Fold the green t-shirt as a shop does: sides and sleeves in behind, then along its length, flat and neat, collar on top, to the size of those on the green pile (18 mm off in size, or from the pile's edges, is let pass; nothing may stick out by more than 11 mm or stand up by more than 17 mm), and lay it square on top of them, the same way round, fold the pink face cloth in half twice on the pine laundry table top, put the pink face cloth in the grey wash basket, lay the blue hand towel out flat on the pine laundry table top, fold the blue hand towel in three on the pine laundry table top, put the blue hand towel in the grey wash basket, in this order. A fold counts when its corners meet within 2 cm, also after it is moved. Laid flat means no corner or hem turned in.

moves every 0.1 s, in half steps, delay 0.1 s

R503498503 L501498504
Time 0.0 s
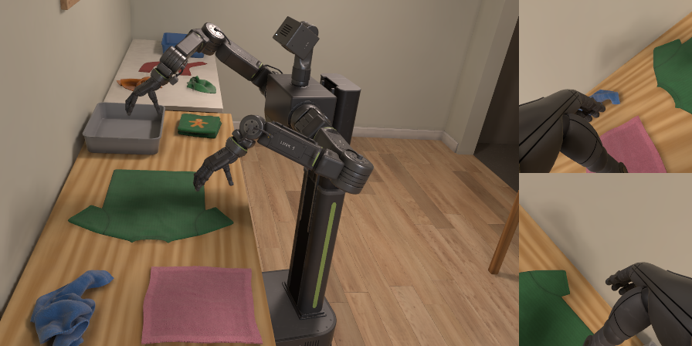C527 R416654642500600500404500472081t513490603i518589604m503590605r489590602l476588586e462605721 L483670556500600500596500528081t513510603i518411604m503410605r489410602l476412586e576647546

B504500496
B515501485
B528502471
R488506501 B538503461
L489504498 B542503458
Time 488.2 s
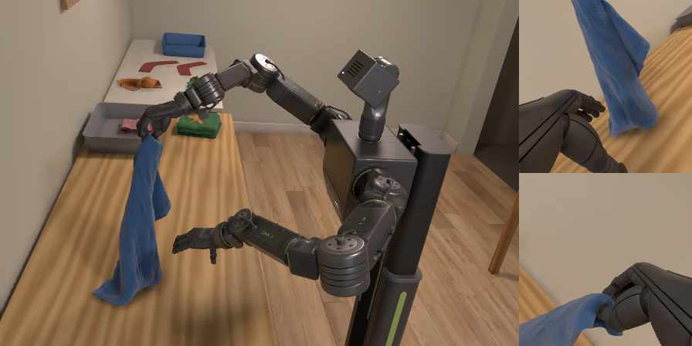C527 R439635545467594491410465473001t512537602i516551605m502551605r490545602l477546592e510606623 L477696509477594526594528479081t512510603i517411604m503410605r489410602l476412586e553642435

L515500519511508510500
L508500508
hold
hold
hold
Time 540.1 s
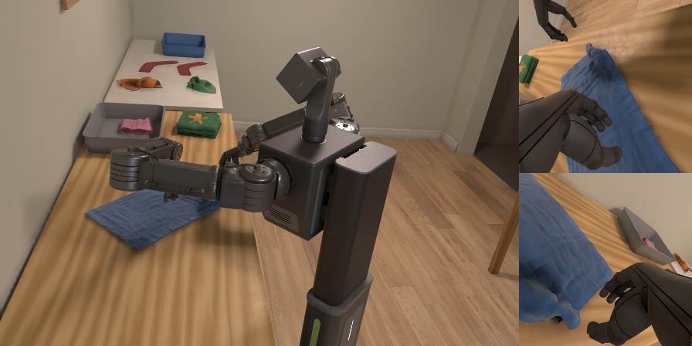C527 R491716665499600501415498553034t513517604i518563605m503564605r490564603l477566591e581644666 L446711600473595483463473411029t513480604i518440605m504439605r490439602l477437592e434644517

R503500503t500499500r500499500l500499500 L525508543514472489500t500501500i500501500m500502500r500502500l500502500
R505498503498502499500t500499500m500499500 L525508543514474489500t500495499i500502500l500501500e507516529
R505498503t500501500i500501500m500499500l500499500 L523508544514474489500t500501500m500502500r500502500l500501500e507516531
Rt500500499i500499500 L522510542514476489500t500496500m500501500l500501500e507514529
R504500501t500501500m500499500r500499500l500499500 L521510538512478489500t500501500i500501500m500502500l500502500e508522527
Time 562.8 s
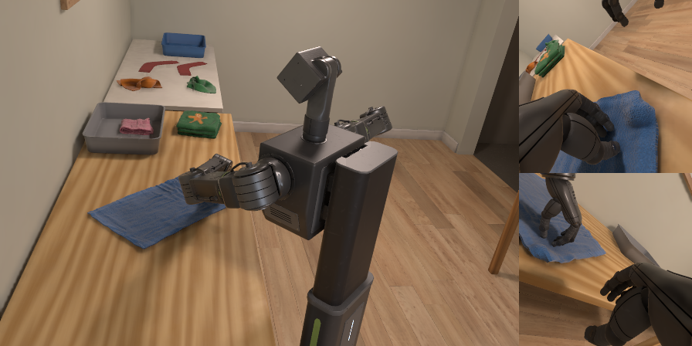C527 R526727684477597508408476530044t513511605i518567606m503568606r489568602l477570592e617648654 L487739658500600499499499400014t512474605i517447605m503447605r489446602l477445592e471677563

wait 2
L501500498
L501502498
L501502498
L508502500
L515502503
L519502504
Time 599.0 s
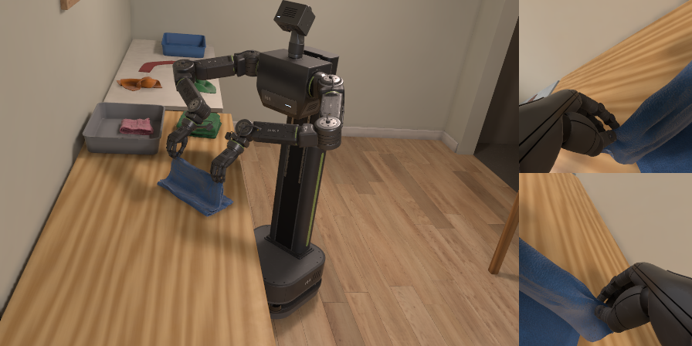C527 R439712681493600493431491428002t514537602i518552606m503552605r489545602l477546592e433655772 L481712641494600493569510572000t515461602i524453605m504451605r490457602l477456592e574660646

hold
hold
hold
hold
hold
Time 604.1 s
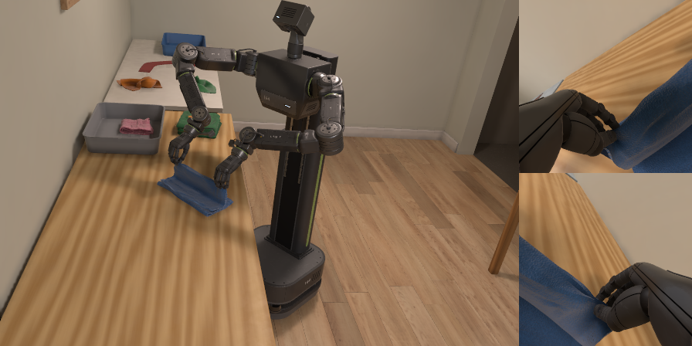C527 R440718683490599488434485427002t515537602i520552606m503551605r489544602l477546592e435636763 L484718644489599488566516573000t515461602i524453605m503451605r490457602l477456592e577665646

R475462471501500498500e501498498 L474462469501500498500
R472462470501500498500 L472462470501500498500
R470464468 L470464468
R470466468502500500500 L472468468502500500500
R471470466 L471470466502500500500
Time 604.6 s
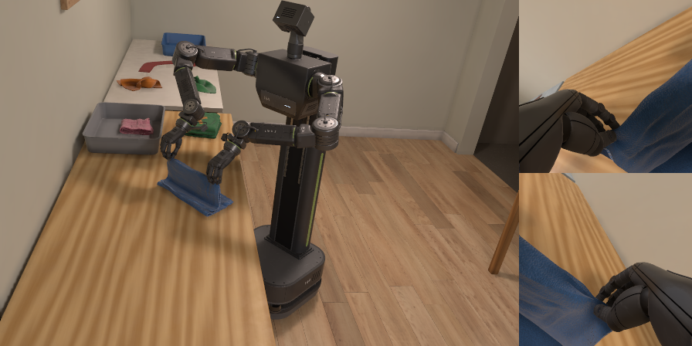C527 R434710676492599490434487426002t515537602i520552606m503551605r489544602l477546592e435634763 L478710637491599490566513574000t515461602i524453605m503451605r490457602l477456592e573660646

R469472466502500500500 L469472466
R469474466 L469474466501500498500
R470476468 L469476466
R472478470500500498500 L470478468e468482505
R472480470 L470480468500500500500
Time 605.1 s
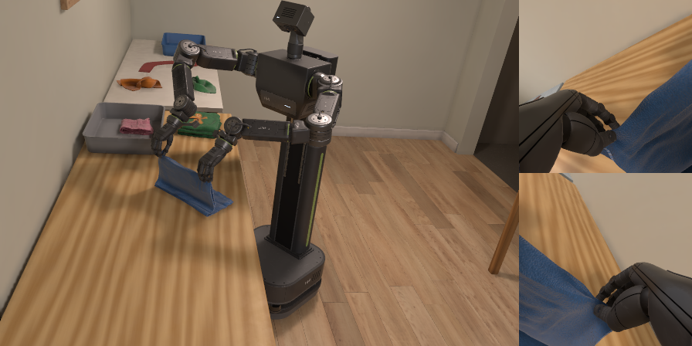C527 R427705668492599491434488426002t515537602i520552606m503551605r489544602l477546592e437632758 L471705628493599492567511574000t515461602i524453605m503451605r490457602l477456592e567657646

R473484472 L472482470
R475488471500500500500 L475488471
R477492473 L477492473
R478494475 L477494473
R478496476 L478496476
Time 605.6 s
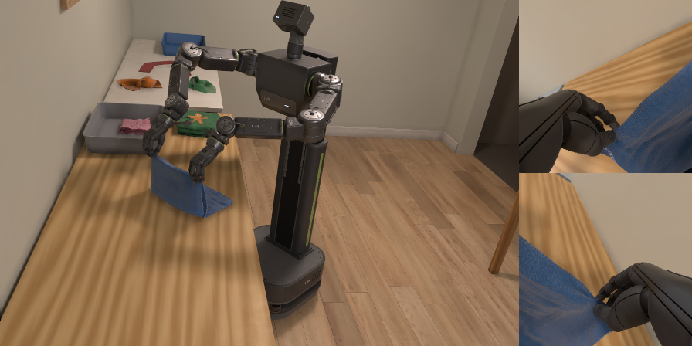C527 R420702661494599492433489426002t515537602i520552606m503551605r489544602l477546592e439632753 L464702621493599492567511574000t515461602i524453605m503451605r490457602l477456592e560655648

R480498478 L480498478
R481500480 L481500480
R481500482 L483500479
R483500481 L483500481
R486500483 L486500483
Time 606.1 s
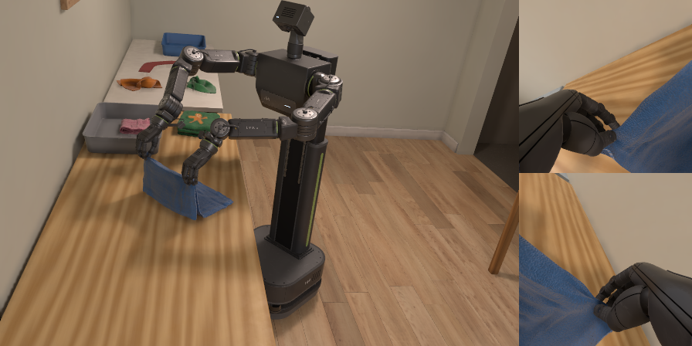C527 R415702656493599491433489426002t515537602i520552606m503551605r489544602l477546592e442635749 L459702616493599492567511574000t515461602i524453605m503451605r490457602l477456592e554655650

R491500488 L489500490
hold
R500498502
hold
hold
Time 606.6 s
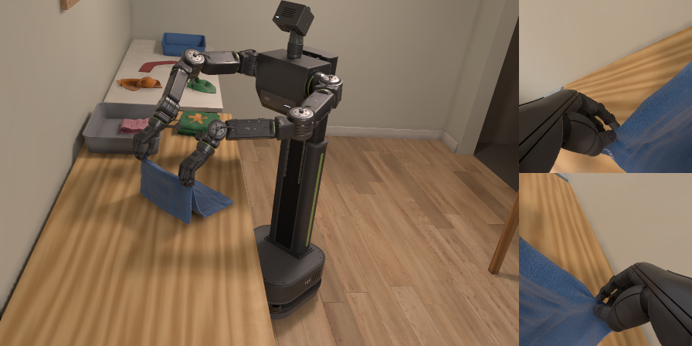C527 R414702653493599491434489426002t515537602i520552606m503551605r489544602l477546592e443637746 L457703614493599492567511574000t515461602i524453605m503451605r490457602l477456592e550655652

L502498501
hold
hold
hold
hold
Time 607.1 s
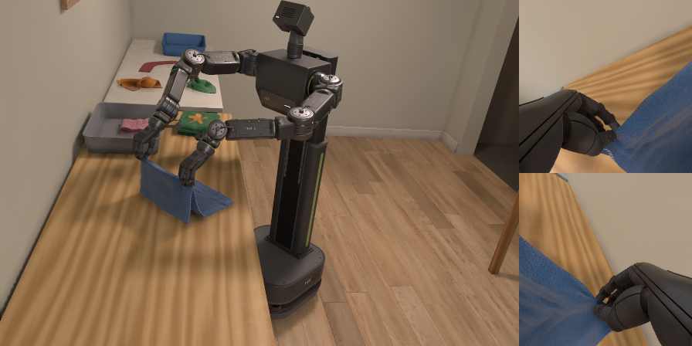C527 R414702653493599491433489426002t515537602i520552606m503551605r489544602l477546592e443637746 L457703614493599492567511574000t515461602i524453605m503451605r490457602l477456592e550655652

hold
hold
hold
hold
hold
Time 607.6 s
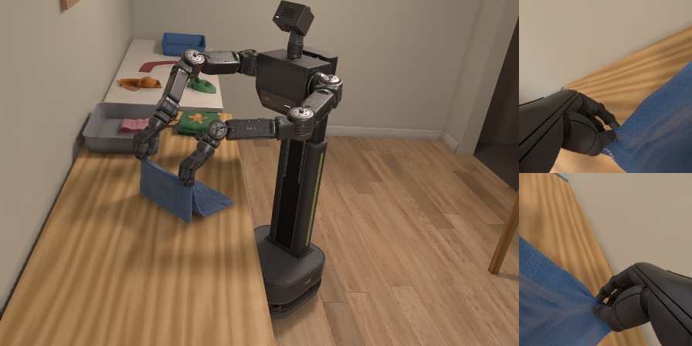C527 R414702653493599491433489426002t515537602i520552606m503551605r489544602l477546592e443637746 L457703614493599492567511574000t515461602i524453605m503451605r490457602l477456592e550655652

hold
hold
hold
hold
hold
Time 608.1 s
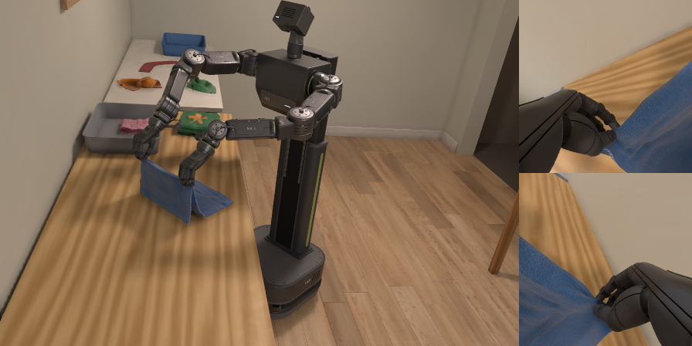C527 R414702653493599491433489426002t515537602i520552606m503551605r489544602l477546592e443637746 L457703614493599492567511574000t515461602i524453605m503451605r490457602l477456592e550655652

hold
hold
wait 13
R506504507 L506504507
R509512512502500500500 L509510510
R512516516 L512516516502500500500
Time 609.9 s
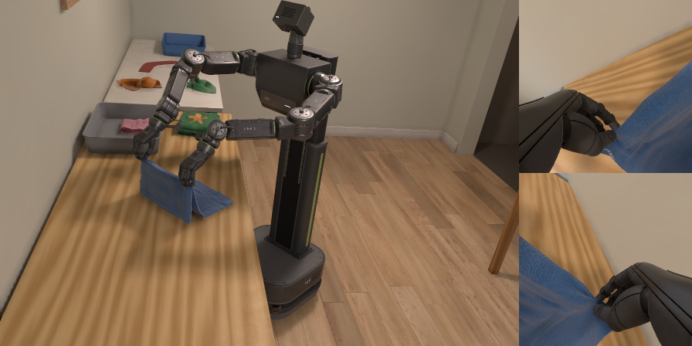C527 R414703654493599491433489426002t515537602i520552606m503551605r489544602l477546592e443637746 L458703614493599492567511574000t515461602i524453605m503451605r490457602l477456592e551655652

R514518517 L514516517
R517516519 L517516519
R519516520 L519516520
R520514524502500501500 L520516522e517500494
R521514526 L522514524e519504493
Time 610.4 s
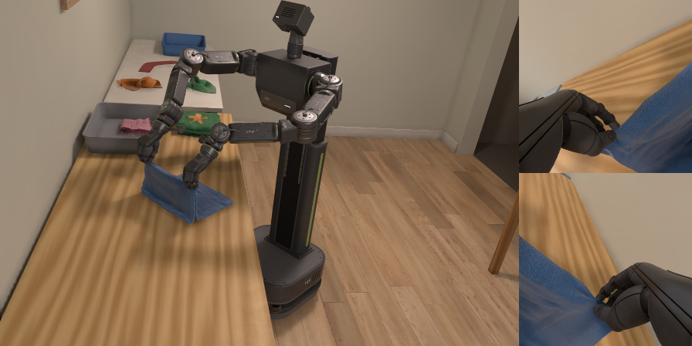C527 R417707657493599492433490426002t515537602i520552606m503551605r489544602l477546592e442637748 L461707618493599493567510574000t515461602i524453605m503451605r490457602l477456592e554657650

R525512529500500502500 L525510527e523504493
R528510530498500500500 L528510532498500500500
R531508534498500500500 L531508534
R531508536498500500500e491488521 L533508535
R534506537e490492519 L534508537
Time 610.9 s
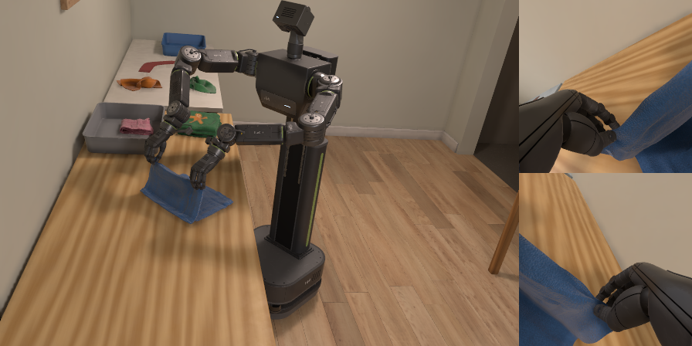C527 R423710663492599492434489426002t515537602i520552606m503551605r489544602l477546592e439636753 L466710624492599491567512574000t515461602i524453605m503451605r490457602l477456592e560658648

R534506537e491492521 L534506537500500500500
R532504538 L532504538
R531504536 L531502536
R531504534 L531502536
R528504532 L531504534
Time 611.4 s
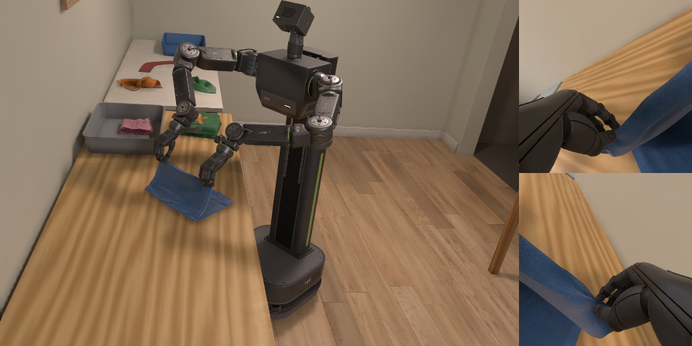C527 R430711671492599491434488426002t515537602i520552606m503551605r489544602l477546592e437634758 L473711632492599491566512574000t515461602i524453605m503451605r490457602l477456592e568660647

R528504530 L528504530
R525504529500500500500 L525506529
R522508525 L524508525500500500500
R520510522 L522510524e512504499
R517512521500500500500 L520512522498500500500e510504500
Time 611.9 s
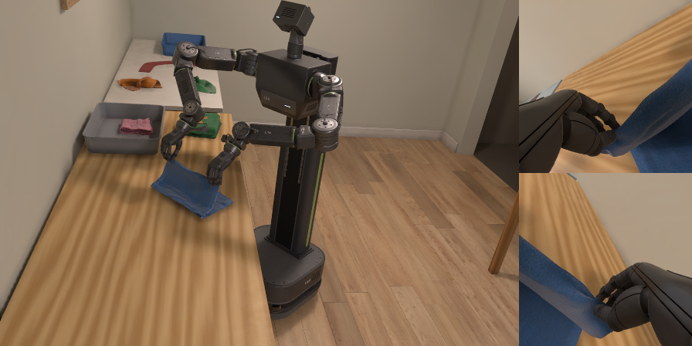C527 R435713677492599491434488426002t515537602i520552606m503551605r489544602l477546592e435634762 L479713638492599491567512574000t515461602i524453605m503451605r490457602l477456592e573661646

R517512519499500502500 L517512521e508504500
R515514519 L517514519e508506500
R514512515 L514512517
R509508512 L511508512499500502500
hold
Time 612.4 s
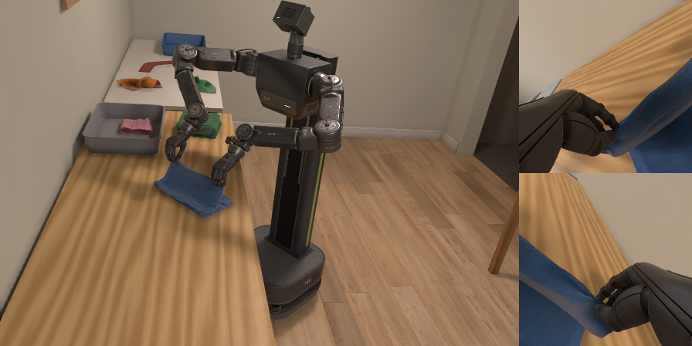C527 R438716681491599490434487426002t515537602i520552606m503551605r489544602l477546592e434636763 L483716642492599490566513574000t515461602i524453605m503451605r490457602l477456592e575662646

L502500501500500500500
hold
hold
R505504505498500500500 L503504505
R508510508 L508508508499500502500
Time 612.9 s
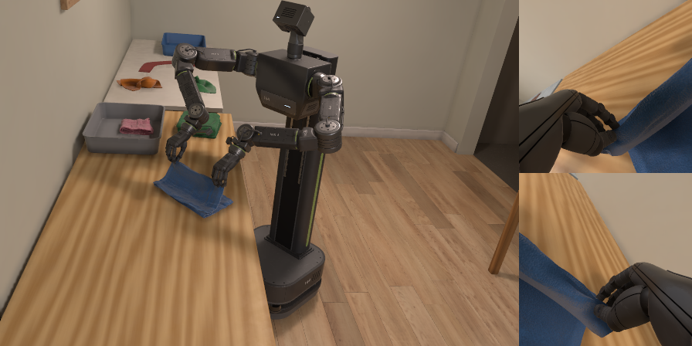C527 R439716681491599490434487426002t515537602i520552606m503551605r489544602l477546592e434636764 L483716642491599490566513574000t515461602i524453605m503451605r490457602l477456592e576663646

R511514512 L511514512
R511516512499500502500 L511516514
R513518513497500503500 L512518516498500500500
R514522515497500503500 L514522515497500503500
R516524517 L514524517
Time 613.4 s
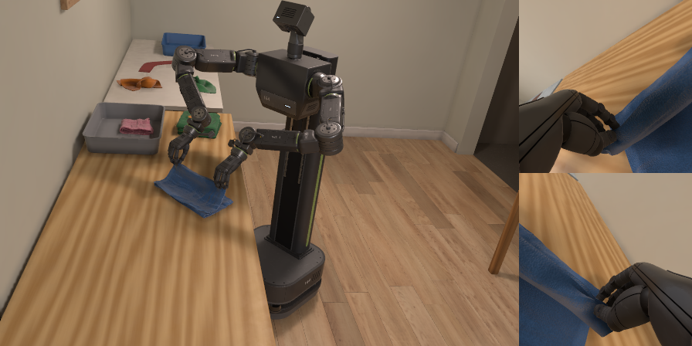C527 R441720684490599489434485427002t515537602i520552606m503551605r489544602l477546592e434639764 L485720645490599489566515573000t515461602i524453605m503451605r490457602l477456592e577665646

R514526517497502503500 L514526517497500503500
R516528517497502503500 L517528519497500503500
R516530517495500503500 L517530519497500503500
R516530517 L516530517497500503500
R516530517497500503500e501520498 L514530517497502503500
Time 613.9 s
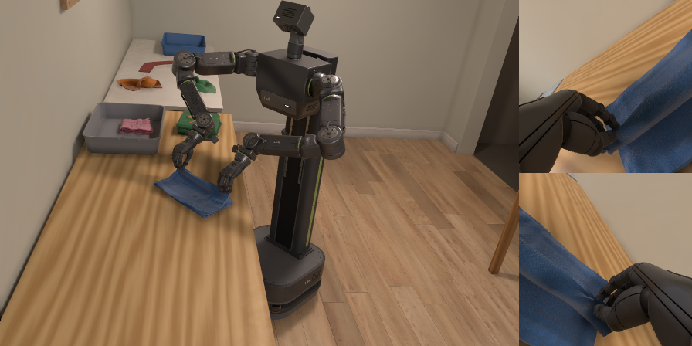C527 R444727687487598486434481427001t515537602i520552606m503551605r489544602l477546592e433645765 L488726648488598486566518573000t515461602i524453605m503451605r490457602l477456592e579669648

R514530515497500503500e506510484 L514528515497502503500
R513528513e512494471 L512526516
R515526511e518472453 L511526514
R511520510e528452438 L509522510
R507518511e532452437 L508520508
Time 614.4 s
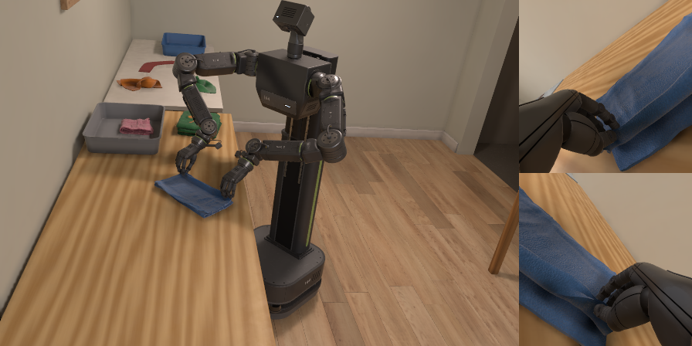C527 R447733690486598484434479428001t515537602i520552606m503551605r489544602l477546592e435645760 L491733651486598485566521572000t515461602i524453605m503451605r490457602l477456592e581673649

R504514509e531464447 L508516506
Re519482467 L506510507e496502501
hold
hold
hold
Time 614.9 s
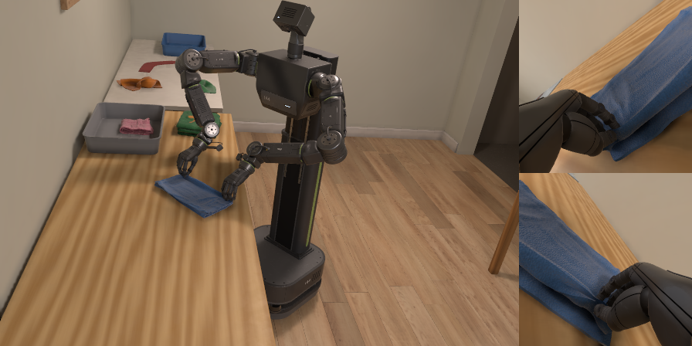C527 R448735691486598484434479428001t515537602i520552606m503551605r489544602l477546592e440638751 L492736652486598485566521572000t515461602i524453605m503451605r490457602l477456592e581674650

hold
hold
hold
L500500500
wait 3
Rt501519490i497483493 L503498503t501480489i492513494m500508496
R501500504t499508496i497489496m501495498r500503500l500503500 L503498505t500491496i493508497m500505498r499497501l500497500
R503500505t498495501i498497498m501500499r500507500l500506500 L505498505t499507501i495500499m500499500r499492500l500494500
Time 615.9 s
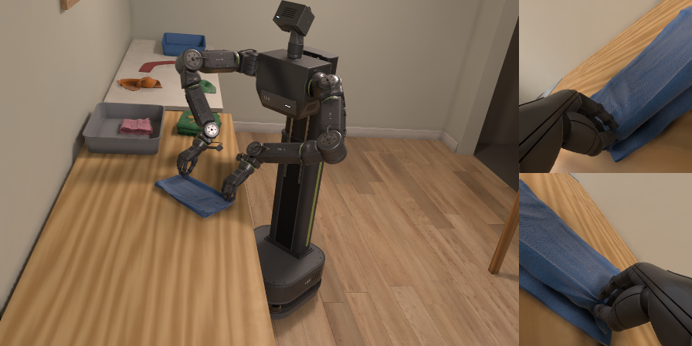C527 R448736691486598484434479428002t515537602i519552606m503551605r489544602l477546592e440638751 L492736652486598485566521572000t513461602i521452606m503451605r490457602l477456592e581674650

Rt498490502i499499499m501501500r500507500 L505500505t500510502i498499499m501500500r500493500l500494500
R505500505t498487503i500502500m500504500r500508500l500507500 L506500507t501516502i498494499m501496499r500491500l500493500
R506500507t498489501m500503500r500504500 L506500509t500511502i499497500m500499500r500497500l500496500
R509498510t499491500i500505500m500505500r500505500l500506500 L509498510t500511501i500493500m500494500r500493500l500492500
R511496512502502500500t500499500i500502500m500501500r500501500l500502500 L511496512t500503500i500498500m500497500r500497500l500495500
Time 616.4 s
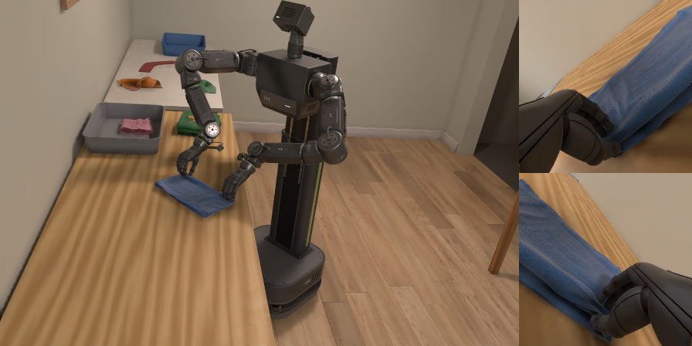C527 R449736692486598484434479428018t513523605i518553606m503554605r489554602l477555592e440638751 L493736654486598485566521572016t513476605i517447605m503448605r489448602l477447592e582674650

R511496512t500497500i500505500m500505500r500505500l500505500 L511496514t500504500i500494500m500494500r500493500l500493500
R513494511t500499500i500503500m500503500r500503500l500503500 L513496513t500500499i500498500m500498500r500498500l500498500
R513494513t500495500i500506500m500506500r500506500l500506500 L513494513t500504500i500494500m500494500r500494500l500494500
R511492514t500499500i500502500m500501500r500502500l500502500 L511492514t500501500i500498500m500498500r500498500l500498500
R509488512t500495500i500505500m500505500r500506500l500506500 L509486512t500506500i500494500m500494500r500494500l500494500
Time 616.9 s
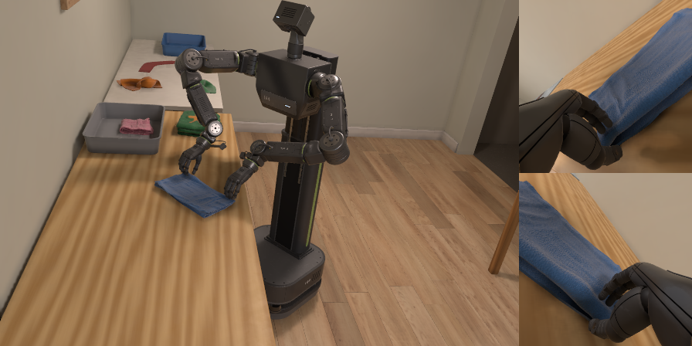C527 R451735694486598485434480428028t512519605i518560605m503560605r489560602l477562592e440638751 L496735656486598485566521572027t513480604i517441605m503441605r489440602l477439592e584675650

R507484511t500498500i500502500m500502500r500502500l500502500 L507482511t500503500i500498500m500498500r500498500l500498500
R504478507498498500500t500494500i500506500m500506500r500506500l500506500 L503476505t500507500i500494500m500494500r500494500l500494500
R499470504t500498500i500501500m500501500r500501500l500501500e492488518 L500470500t500502500i500498500m500498500r500498500l500498500
R495464497t500493500i500506500m500506500r500506500l500506500e485492530 L495462495t500506500i500494500m500494500r500494500l500494500e496478491
R492460494t500498500i500501500m500502500r500502500l500501500e482492535 L492458492t500502500i500498500m500498500r500498500l500498500
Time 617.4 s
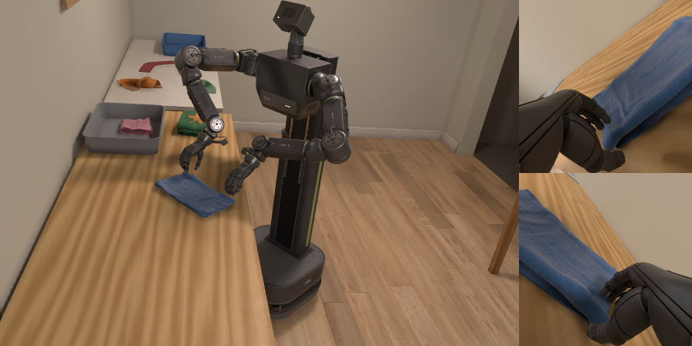C527 R452730696486598484434479428038t512514605i518565605m503565605r489565602l477567592e439635753 L496730657486598485566520572039t512486604i518435605m503435605r489435602l477433592e585673649

R489458488t500493500i500507500m500507500r500507500l501504500e484498535 L489458490t500506500i500494500m500494500r500494500l501496500
R487460487l501503500e485498532 L489460488l500496499
R491472490i500504500e489500523 L492474492t500504500
Rm500501500l500503500
Ll500499500
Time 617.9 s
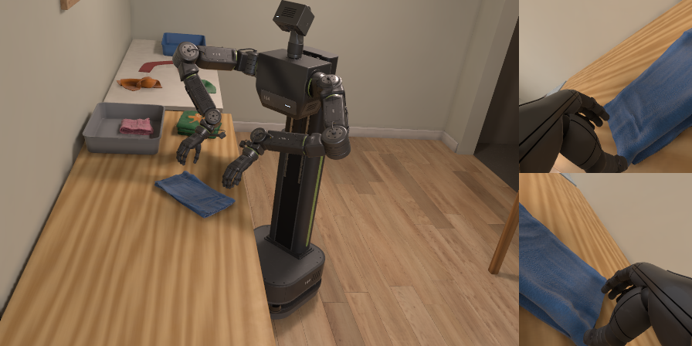C527 R450722693486598484434479428052t512507605i518571605m503572605r489572602l477572592e436634760 L494722655486598485566520572051t512492605i518429605m503429605r489428602l477427591e584668647

L500498502
hold
R500500500t501499500i500502500m500501500r500501500l500501500 L499498502t500502500i500498500m500498500r500498500l500499500
R498502492502500500500 L489502498501498498500
R497506480505500497500t500497500i500503500m500503500r500503500l500502499e502512491 L478506493505498497500t500502500i500498500m500497500r500498500l501500500
R496510466509500494500t500497500m500503500l500502499e504522489 L465508490507500494500t500503500i500498500m500497500r500498500l501500500
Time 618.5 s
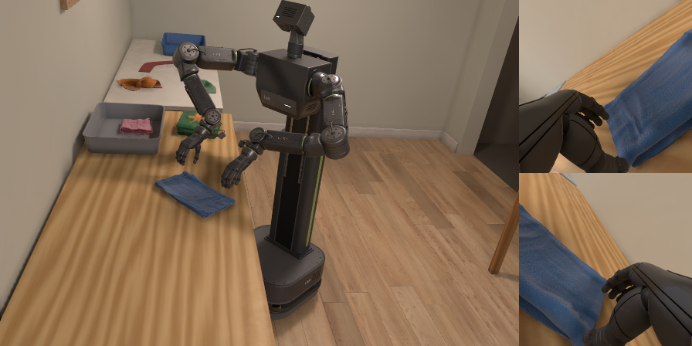C527 R449723692486598485434480427054t513506605i518573605m503572605r489573602l477575592e436634761 L493723654487598485566520573055t512494605i518427605m503427605r489427602l476425591e583668647

R492512459510500491500t500497500i500502500m500503500r500503500l500503499e503526487 L456510488508500492500i500498500r500497500l501499500
R493512452510500489500t500497500i500503500m500503500r500503500l499505498e505530485 L451512485510500489500t500504500i500496500m500497500r500496500l500498499
R493510452510500489500t500497500m500503500e508528480 L451510485510500491500i500497500l500497499
R495512460508500492500t500497500i500503500m500503500r500503500l499504499e509522479 L456512488510500491500t500503500i500497500m500497500r500497500l499496499
R497508468507498494500e511514477 L465508490509500494500
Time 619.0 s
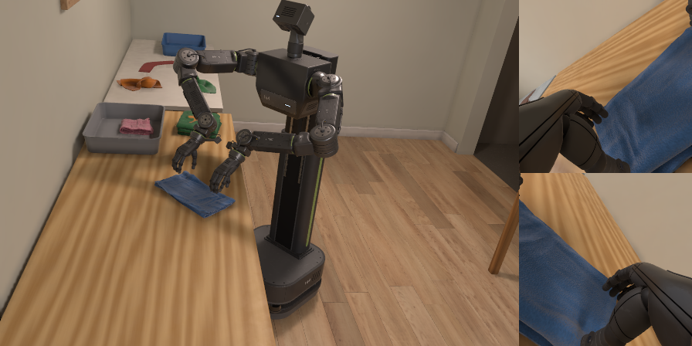C527 R448726682494600493433491426063t513502605i518577606m503577605r489577602l477577591e437640757 L483726651494600493567509574063t512498605i518423605m503423605r489422602l478424591e573668648

R499504480 L478504495
R500500492501500498500
hold
hold
L502498501
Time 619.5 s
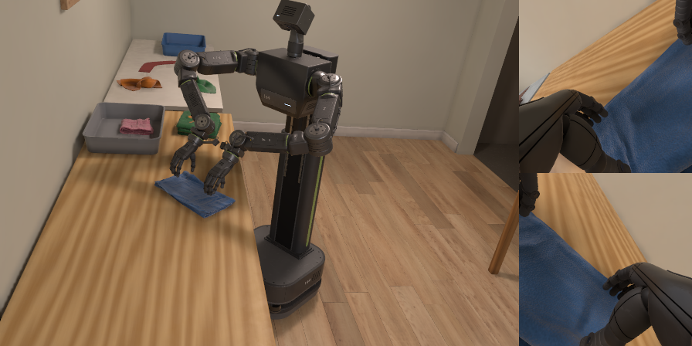C527 R448727679496600496433494426066t513500605i518578606m503578605r489579602l476580590e438641755 L479727650496600496567506574066t512500605i518422605m503422605r489421602l476420590e568667649

R500498502 L504498501
R496498511499500502500 L513498495498500500500
R493498522497500503500 L524500488497500503500
R488500529495500505500 L533502484495500505500
R489502533493500506500 L539502483493500506500
R487504534493500506500 L539506481493500506500
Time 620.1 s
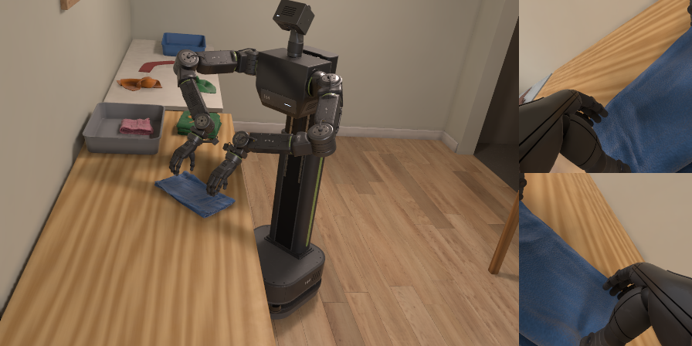C527 R446727681495600494433492426066t513500605i518578606m503578605r489579602l476580590e437641757 L482727648495600494567508574066t512500605i518422605m503422605r489421602l476420590e572668648

R489508531495500505500 L537510483495500503500
R490510527495500503500 L531514484495500503500
R491512523e491524525 L524516488
R494518516e495530515 L515522494
R494526510e497534513 L508526498
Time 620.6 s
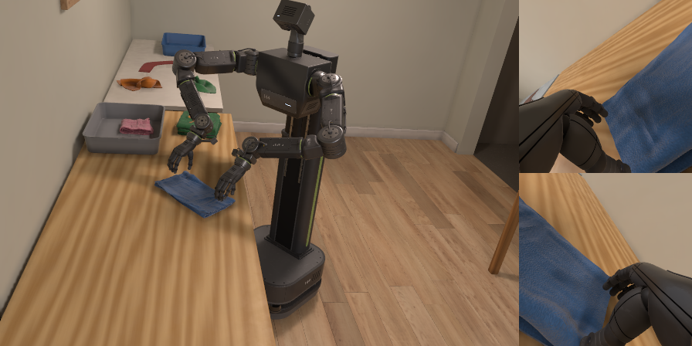C527 R444729688491599490434486426066t513500605i518578606m503578605r489579602l476580590e434644764 L490729644491599490567513573066t512500605i518422605m503422605r489421602l476420590e581668648

R493528506 L502526500
R491526504 L497522503
R485520506 L495518505
R483516506 L495512505
R486508503 L495506503
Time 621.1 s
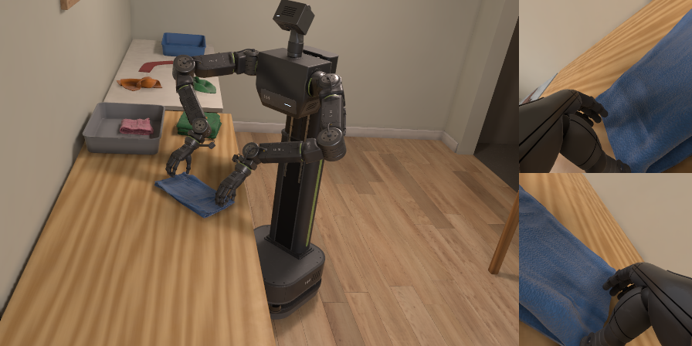C527 R441735689491599490434487426066t513500605i518578606m503578605r489579602l476580590e433649766 L490735644491599490566513574066t512500605i518422605m503422605r489421602l476420590e580671649

hold
R500500502
Lt501500500
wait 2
R500502502 L502500501
L502502501
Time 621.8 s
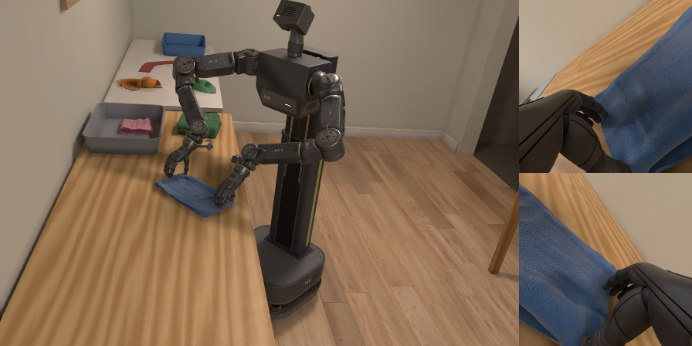C527 R440736689491599490434486427066t513500605i518578606m503578605r489579602l476580590e433650766 L489736644491599490567513573066t513500605i518422605m503422605r489421602l476420590e579672649

R500504500 L500504502
R500504500 L500506502
R500504502 L500506500
hold
R500502502 L500504502
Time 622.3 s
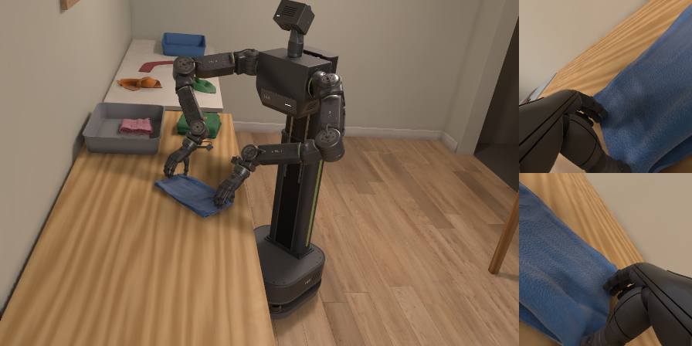C527 R440736689491599490434487426066t513500605i518578606m503578605r489579602l476580590e433651766 L489737644491599490566513574066t513500604i518422605m503422605r489421602l476420590e579672649

L500502502499500502500
Rt499499500
hold
Rt499499499
R500498502 L500500502
R500486502 L500488502
R502474500t499499500 L500474502500500500500t500499500
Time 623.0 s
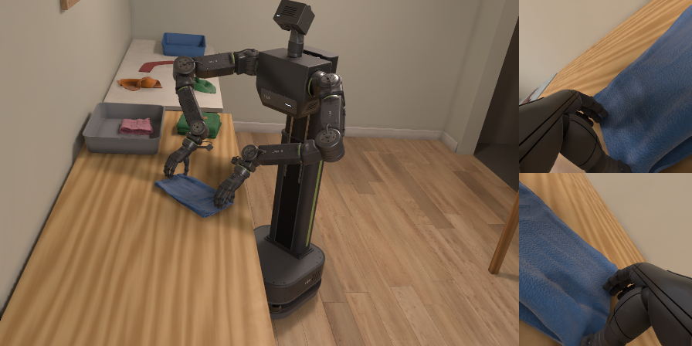C527 R440737689491599490434487426066t513500604i518578606m503578605r489579602l476580590e433651766 L489737644491599490566514574066t513500604i518422605m503422605r489421602l476420590e579673650

R506462499 L499464504
R511460495 L496458509501500498500
R520466489502500500500t501501501 L490462519503500497500
R527474485504500499500 L488472526503500495500
R522486487t501501500 L491486521503500497500t500501500
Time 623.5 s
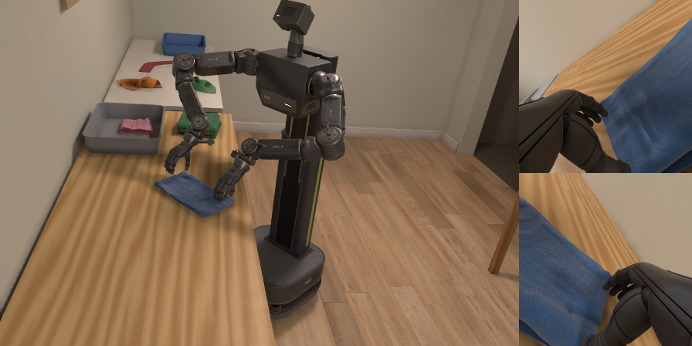C527 R441730688491599490434487427067t512499604i518578606m503578605r489579602l476580590e433646766 L488730645492599491566513574065t513499604i518422605m503422605r489421602l476420590e579670648

hold
R504498499502500500500
R502498501 L500498502
hold
hold
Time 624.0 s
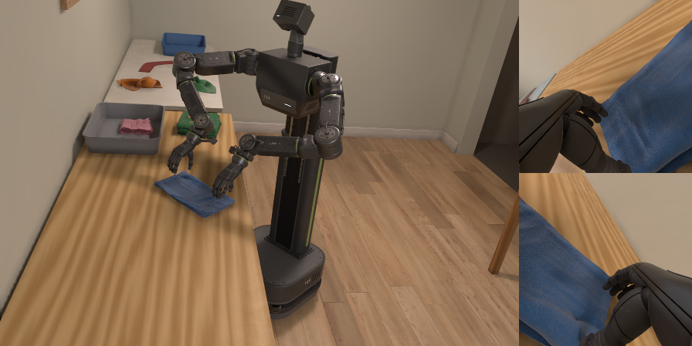C527 R444728686492599492433489426066t513500604i518578606m503578605r489579602l476580590e434645764 L487728648493599492567510574066t513500604i518422605m503422605r489421602l476420590e577670648

R505500488501500496500 L489502505501500498500
R509504477504500493500 L477506507505500495500
R513510468506500492500 L469512507507500494500e458498506
R513516468506500492500 L469518507509500494500
R510524475505500495500 L477524507
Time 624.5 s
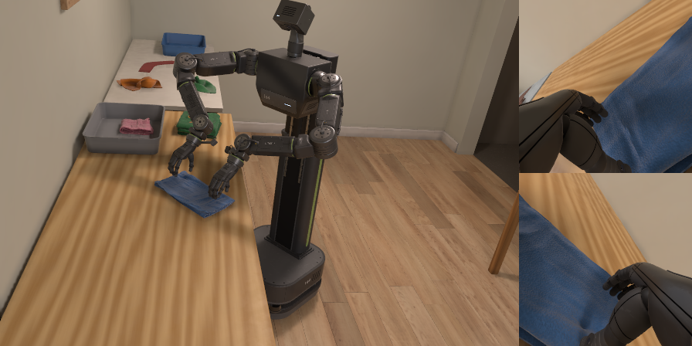C527 R445729682496600495433494426066t513500604i518578606m503578605r489579602l476580590e435645760 L483730648496600495567506574066t513500604i518422605m503422605r489421602l476420590e573670649

R506528484 L485528508
R506530492 L493528506
R504528499500500500500 L497526503500500500500
R502520501 L499516502
hold
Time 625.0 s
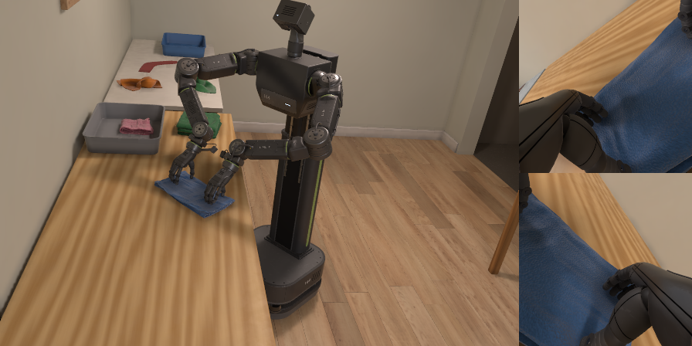C527 R447736679498600497433496426066t513500604i518578606m503578605r489579602l476580590e438649755 L480736649498600497567504574066t513500604i518422605m503422605r489421602l476420590e569672651

hold
L502500501
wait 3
R502500501t500500501 L500502502
R502504501 L500504502
R500506502 L500508502
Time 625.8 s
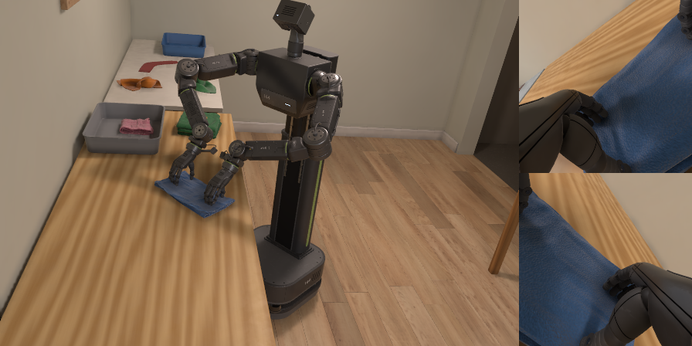C527 R447737679498600497433496426066t513500605i518578606m503578605r489579602l476580590e438650755 L480737650498600497567504574066t513500604i518422605m503422605r489421602l476420590e568673651

R500506502 L502510501
R500506502t500503500i500498500m500499500r500495500l501498501 L502510501
Rt500510501i499495501m500497500r500494500l501495502
R500506500t500518500i499491501m500495500
Rm500495500 Lt499501500
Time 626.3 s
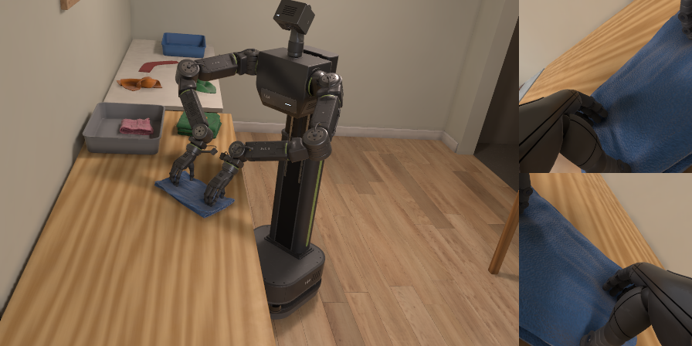C527 R447738679498600497433496426061t513503605i518576606m503577605r489575602l477577591e438651755 L480738650497600497567504574065t513499604i518422605m503421605r489421602l476420590e568673652

R500506500t500511500i500495500r500498500l500498500 L500508500i500499500
Rt500503499i500497499m500497500r500496500l500496500 Lm501500500
Rt500500499i500497499m500497500r500494500l500495500
Ri500497499m500496500r500494500l500494500
Ri500496500m500495500r500493500l500494500
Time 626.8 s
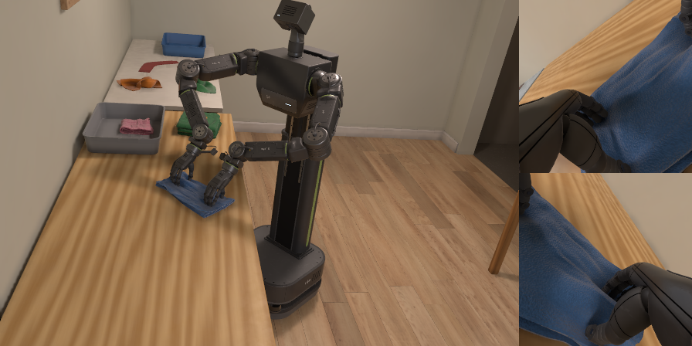C527 R447738679498600497433496426046t513512605i517570605m503572605r489569602l477570592e438651755 L480738650498600498567503574066t513500604i518422605m504422605r489421602l476420590e568673652

hold
R500506502m500497500r500495500l500497500 Lm500499501
Rt501500500m500498500l500498500
Rt500499500m500498500l500498500
Rr500498500
